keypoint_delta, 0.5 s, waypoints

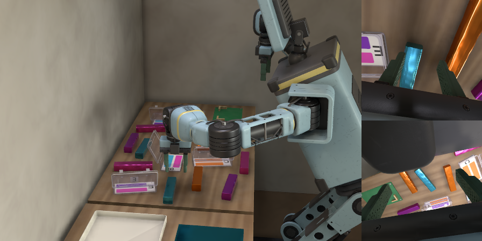R 347 627 2110, 0 100 0, -29 0 -96, 110. L -18 881 1755, 1 100 0, 100 -1 -8, 55. Base. Camera 950, 0 37 93, 100 0 0

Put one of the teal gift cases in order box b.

L485500456499500500499500500
